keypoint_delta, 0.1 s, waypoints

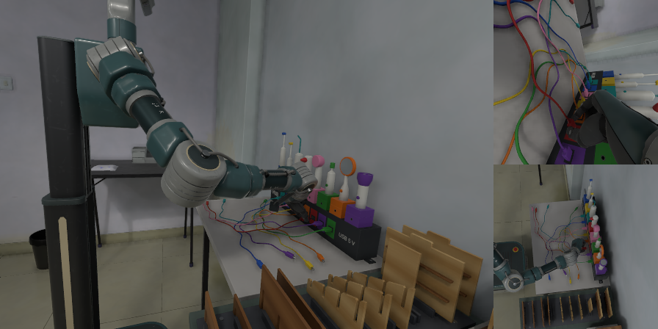R 211 301 765, 56 79 25, -40 -1 92, 5, tips 15 32 125, 15 60 127, 6 45 63, -10 43 56, -22 41 51. Base. Camera 355, 1 17 99, 100 -6 0

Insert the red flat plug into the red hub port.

R500502502498499504503500495t501506498i501493498m500500502r500500501l501500501 B500500500
